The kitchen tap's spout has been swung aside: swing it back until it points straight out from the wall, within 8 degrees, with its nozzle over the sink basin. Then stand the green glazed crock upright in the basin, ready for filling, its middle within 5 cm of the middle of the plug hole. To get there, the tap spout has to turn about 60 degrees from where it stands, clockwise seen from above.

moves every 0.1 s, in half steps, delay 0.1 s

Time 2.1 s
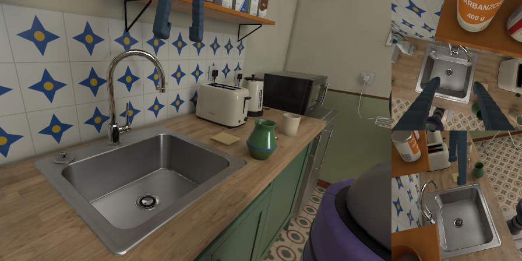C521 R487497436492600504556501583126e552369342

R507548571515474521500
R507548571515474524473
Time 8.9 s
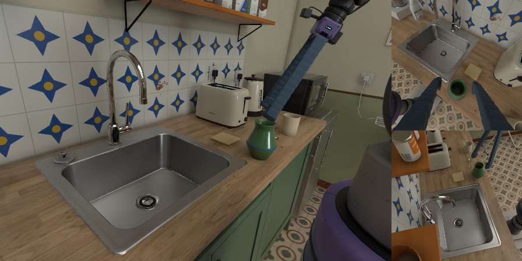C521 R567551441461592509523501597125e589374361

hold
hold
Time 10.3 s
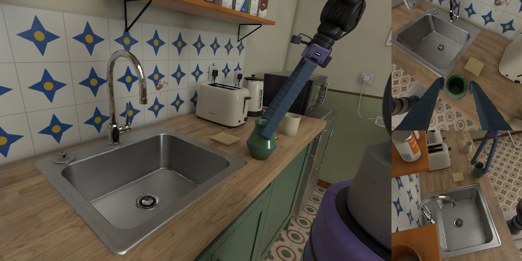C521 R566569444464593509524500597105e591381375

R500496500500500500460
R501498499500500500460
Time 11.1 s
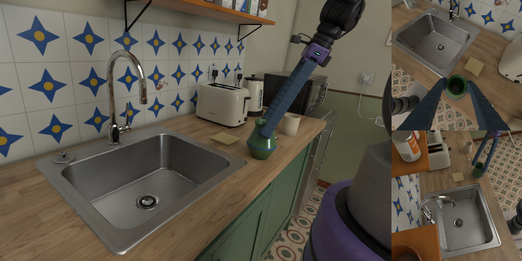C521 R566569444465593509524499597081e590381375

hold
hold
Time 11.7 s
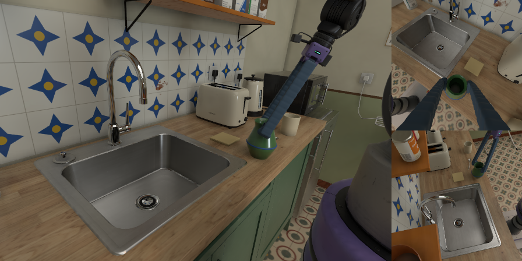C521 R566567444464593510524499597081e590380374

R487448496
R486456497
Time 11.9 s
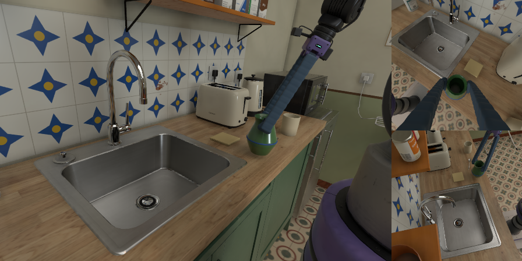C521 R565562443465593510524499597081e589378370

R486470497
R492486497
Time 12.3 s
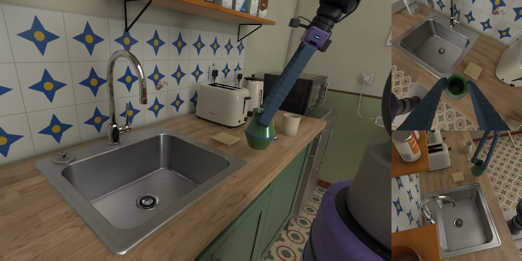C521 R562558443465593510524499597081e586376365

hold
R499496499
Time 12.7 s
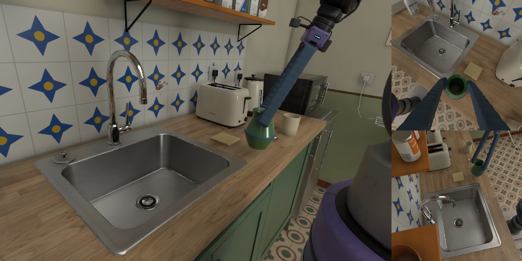C521 R562558443464593509524499597081e587376365

R431494489500488500500
R410494487500482503500
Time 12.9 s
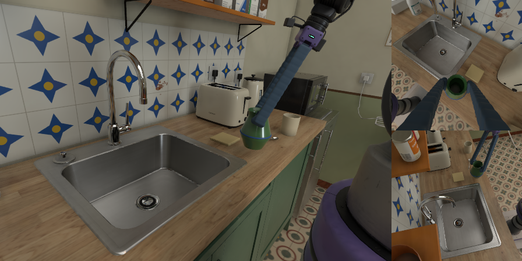C521 R556558442465593508520499598081e584376366

R400494486500478503500
R397496486501476504500
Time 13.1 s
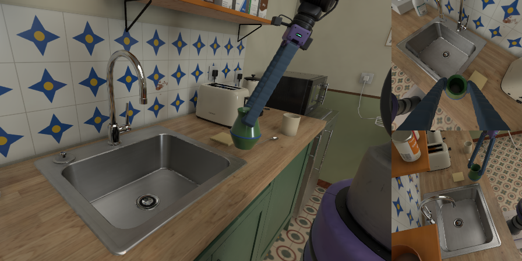C521 R545558440465593505513500599081e580375366

R394498483501472504500
R396500481501470504500
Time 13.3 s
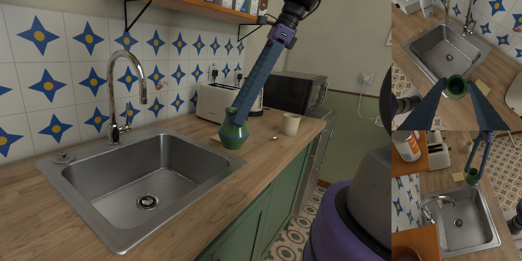C521 R534558439465593502503499600081e575376367

R398508481500468506500
R398518479500466506500
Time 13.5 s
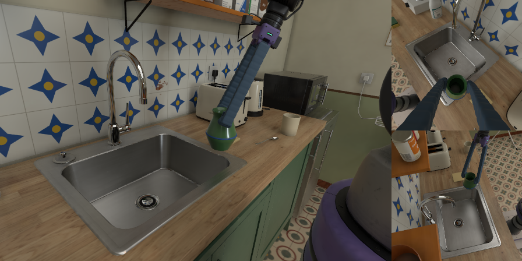C521 R523559437465594498491499600081e569377369

R403530480501466504500
R408540477501468504500
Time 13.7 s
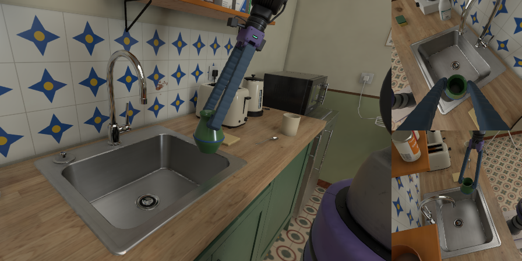C521 R512562434465593493478500598081e563379373

R414550475500468506500
R418558473499468504500
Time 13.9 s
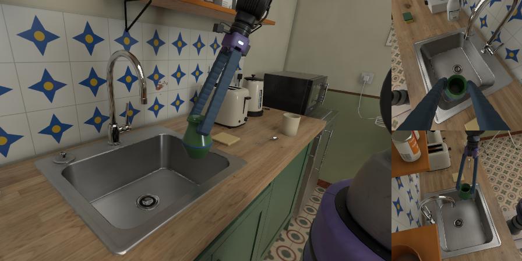C521 R502567432466593488466500594081e557383378

R420560475500468503500
R421562473503470503500
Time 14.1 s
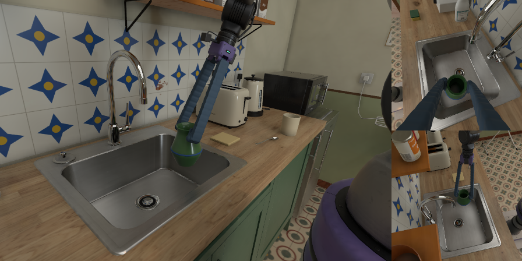C521 R493574429468593483455501589081e550388384

R423562475501474504500
R424562473501476504500
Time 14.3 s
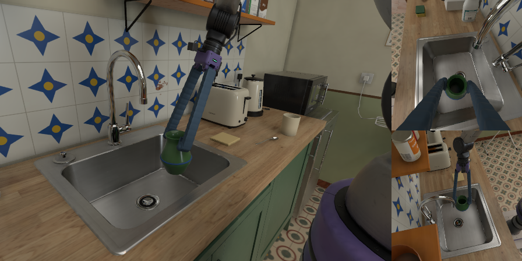C521 R484581426470593480445500584081e542393388

R424564476500478503500
R424564476501480501500
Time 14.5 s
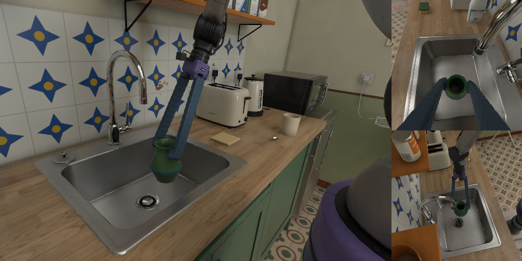C521 R476589423471593477438500578081e534399392

R435568479501488504500
R454568484501496504500
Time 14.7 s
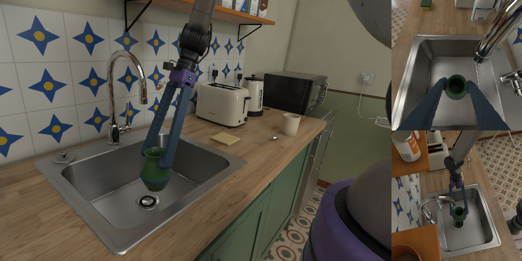C521 R467596421474593475432501573081e526405396

R476558490
R490544496
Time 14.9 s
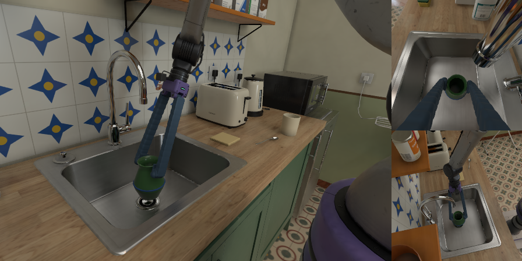C521 R463604419473593475431500573081e520411399

R497530500
R503520500
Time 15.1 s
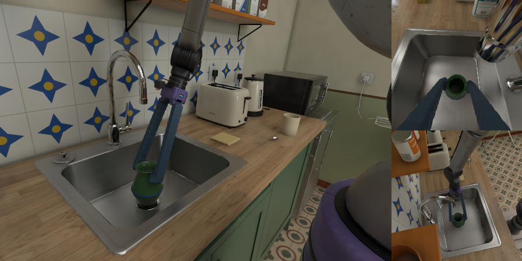C521 R462609419472593475431499573081e518415401

R503508500
hold
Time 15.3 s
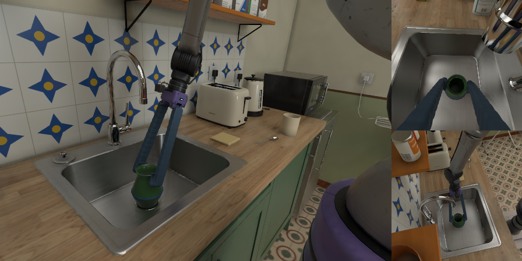C521 R462611419472593475432499573081e517417403

hold
R501500499500498500531
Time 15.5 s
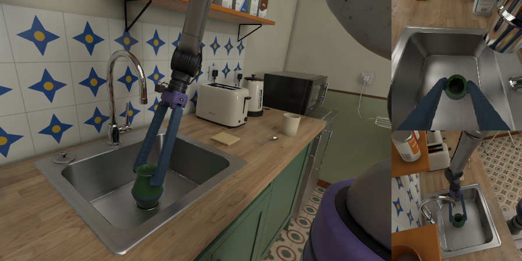C521 R462611419472593475432499573081e517417403

hold
hold
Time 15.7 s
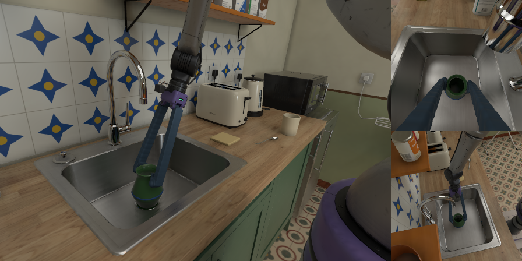C521 R462612419472593475431499572088e517417403

hold
R503492500500500500503
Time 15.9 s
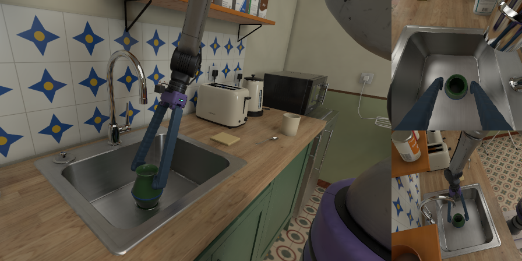C521 R462612419472593475431499572112e517418403

R507476504
R514454512
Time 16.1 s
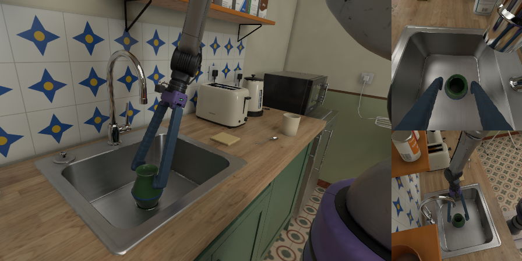C521 R462611419473593475431499572115e517417403

R524430516
R529414519
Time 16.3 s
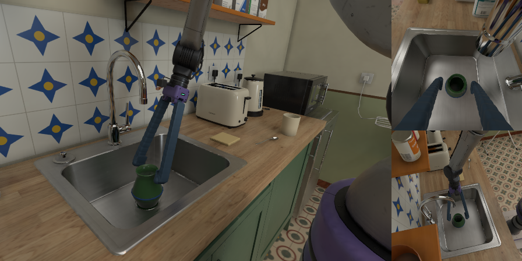C521 R464605421472593475431499572115e519414401

R538408519500500500500
R548408518
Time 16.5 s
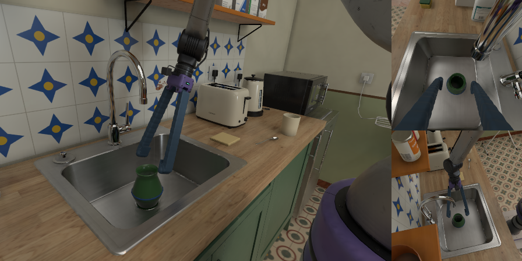C521 R467596423472593475431499573115e524409398

R559412512
R565418507
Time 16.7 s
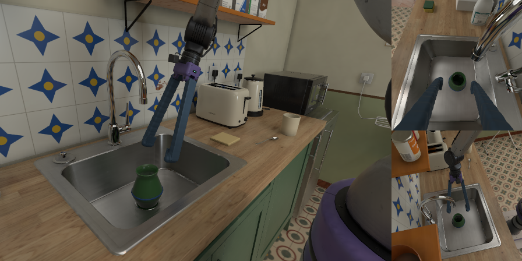C521 R473586425472593476431498573115e530402394

R566424502
R565430501
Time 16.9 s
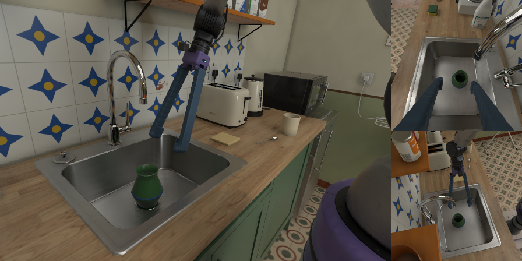C521 R480578426471593476432498573115e536396390

R554444501
R537462501
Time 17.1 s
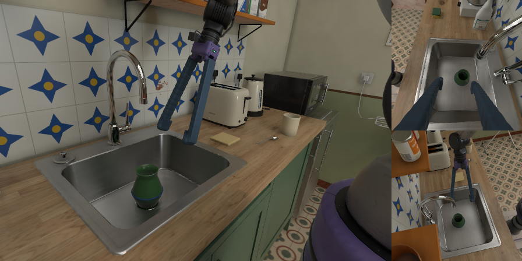C521 R487571426471593476432498573115e542392386

R517482500
R506494500
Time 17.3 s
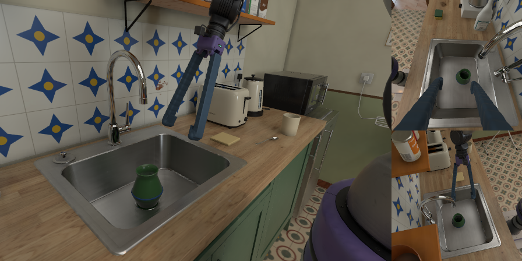C521 R490568426471593476431498573115e545389384

hold
hold
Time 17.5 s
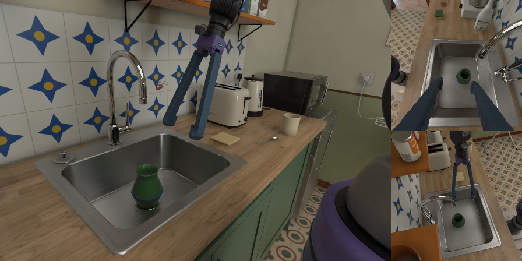C521 R490567426472593475431499573115e546389384

hold
hold
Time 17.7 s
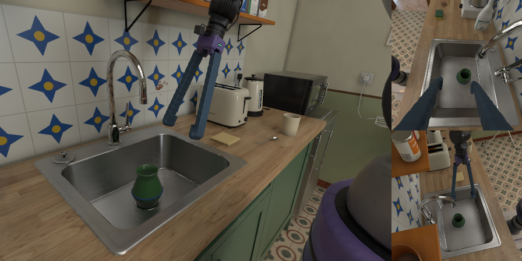C521 R490567426472593475431499573115e545389384

hold
hold
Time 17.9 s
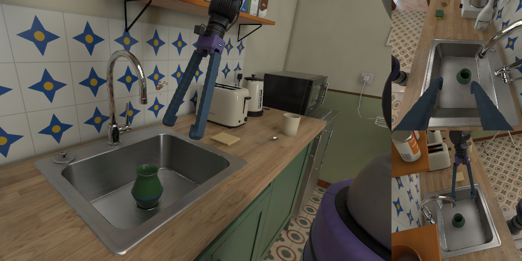C521 R490567426472593475431499572115e545389384

hold
hold
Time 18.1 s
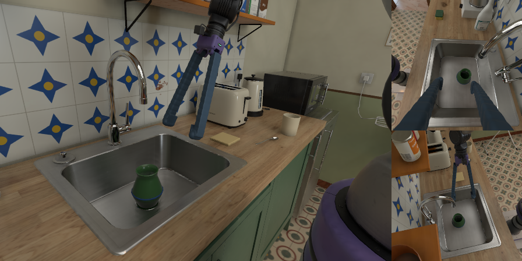C521 R490567426472593475431499572115e545389384

hold
hold
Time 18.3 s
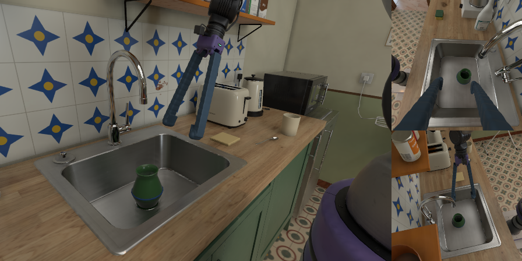C521 R490567426472593475431499572115e545389384

hold
hold
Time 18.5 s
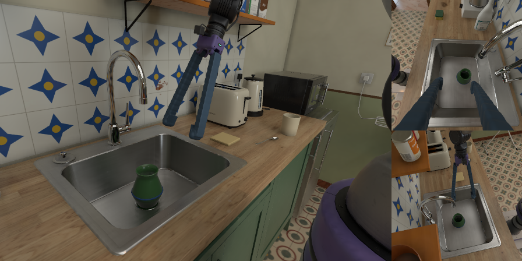C521 R490567426472593475431499572115e545389384

hold
hold
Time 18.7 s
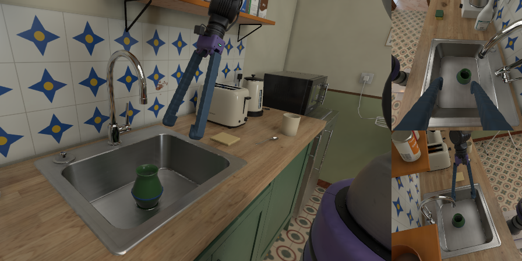C521 R490568426472593475431499572115e545389385

done
